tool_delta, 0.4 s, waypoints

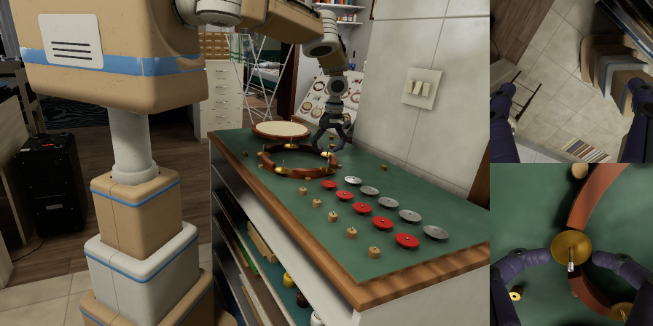R 302 375 977, 0 100 0, -94 0 -33, 43, tips 0 -30 130, 0 29 130. L -465 46 1190, 0 100 0, 88 0 -47, 126, tips 0 75 146, 0 -74 147. Base. Camera 1290, 1 40 92, 100 -3 0

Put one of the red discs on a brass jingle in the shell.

R538524460500500508501t500500500i500500500 L500500500500500500500 B500500500
